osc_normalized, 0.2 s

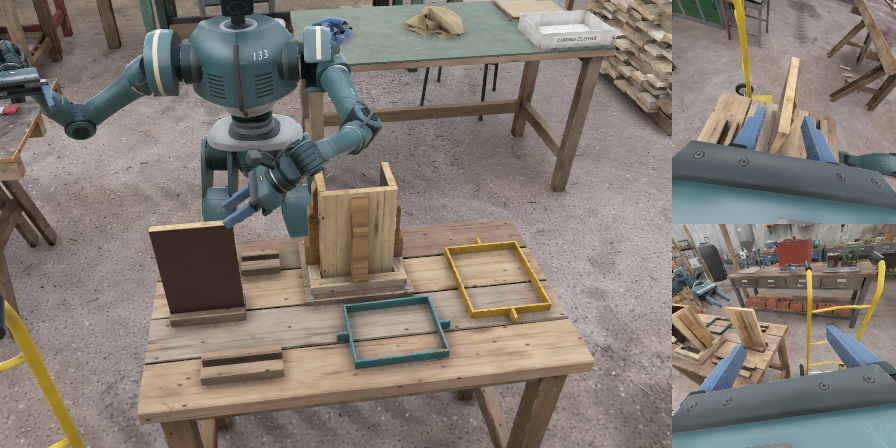R 373 -470 429, 84 45 -28, 50 -86 10, 110. L 629 16 307, 10 -82 -56, -99 -12 -1, 50. Base. Camera 1624 212 1063, -78 2 -62, 4 100 -1

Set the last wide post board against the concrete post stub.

[0.000, 0.000, 0.000, 0.000, 0.000, 0.000, -1.00, 0.005, -0.023, -0.025, 0.000, 0.003, -0.012, 0.10, 0.000, 0.000, 0.000]
